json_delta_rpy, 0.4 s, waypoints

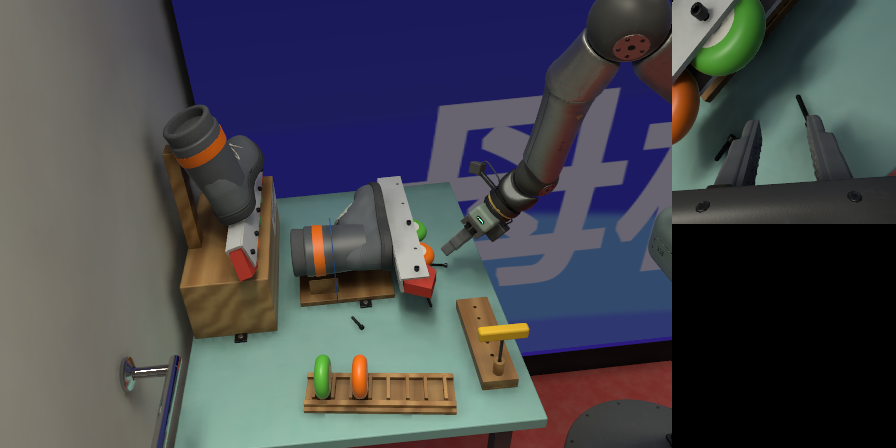R 492 -153 66, 63 -14 -76, -58 -73 -35, 36. Base. Camera 750 792 833, -2 -81 -58, -99 8 -7

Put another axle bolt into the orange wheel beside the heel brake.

{"arm": {"position": {"x": -2.0, "y": -6.1, "z": -10.3}, "rotation": {"roll": -14.0, "pitch": 11.3, "yaw": 14.9}}, "base": {"forward": 0.5, "left": 0.0, "turn_left": 0.0}}
